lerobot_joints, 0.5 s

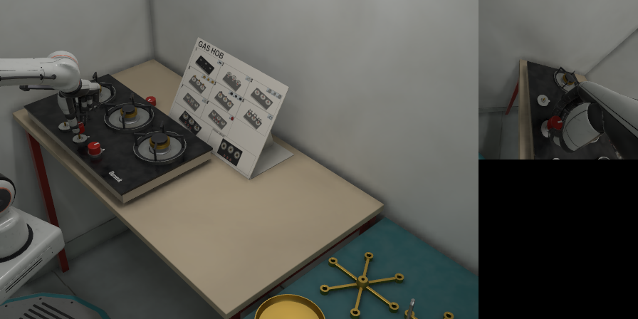R joints 9 -23 135 21 52 -75, 448 41 116, -1 -1 -100, 85 53 -1, 26, tips 22 44 176, 34 91 178, 8 91 177, -14 60 80, -31 59 72. Torso joints 367. Base. Camera -671 -1164 1187, 69 39 -61, 50 -87 0
{"j1.pos": 9.2, "j2.pos": -22.9, "j3.pos": 135.2, "j4.pos": 20.6, "j5.pos": 51.6, "j6.pos": -74.9, "grip.pos": 19, "thumb_x.pos": 21.7, "thumb_y.pos": 44.0, "thumb_z.pos": 175.9, "index_x.pos": 33.9, "index_y.pos": 90.8, "index_z.pos": 177.7, "middle_x.pos": 8.4, "middle_y.pos": 91.1, "middle_z.pos": 177.3, "ring_x.pos": -14.1, "ring_y.pos": 60.2, "ring_z.pos": 79.6, "little_x.pos": -31.1, "little_y.pos": 59.4, "little_z.pos": 71.8, "t1.pos": 366.9, "forward.pos": 0.0, "left.pos": 0.0, "turn_left.pos": 0.0}

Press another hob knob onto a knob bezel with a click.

{"j1.pos": 9.4, "j2.pos": -21.8, "j3.pos": 136.0, "j4.pos": 21.9, "j5.pos": 50.6, "j6.pos": -77.0, "grip.pos": 8, "thumb_x.pos": 24.6, "thumb_y.pos": 77.1, "thumb_z.pos": 163.5, "index_x.pos": 30.9, "index_y.pos": 72.5, "index_z.pos": 171.8, "middle_x.pos": 8.0, "middle_y.pos": 73.9, "middle_z.pos": 170.4, "ring_x.pos": -14.3, "ring_y.pos": 60.6, "ring_z.pos": 79.3, "little_x.pos": -30.3, "little_y.pos": 58.8, "little_z.pos": 72.4, "t1.pos": 366.9, "forward.pos": 0.1, "left.pos": -0.1, "turn_left.pos": 0.0}
